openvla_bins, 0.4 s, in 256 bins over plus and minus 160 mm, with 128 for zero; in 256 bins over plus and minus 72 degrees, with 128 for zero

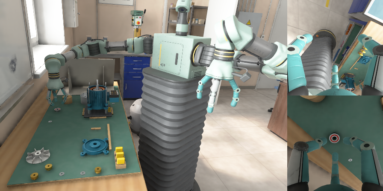R -521 38 1214, -5 93 36, 56 33 -76, 47, tips 0 -31 146, 27 16 147, -27 16 147. L 246 23 705, -6 93 36, -47 29 -83, 120, tips 0 68 146, 59 -33 147, -58 -34 147. Base. Camera 576, 6 -93 -36

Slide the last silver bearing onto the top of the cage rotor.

128 128 128 128 128 128 84 128 128 128 128 128 128 128 128 128 128 128 128 128 128 128 216 128 128 128 128 128 128 128 128 128 128 128 128
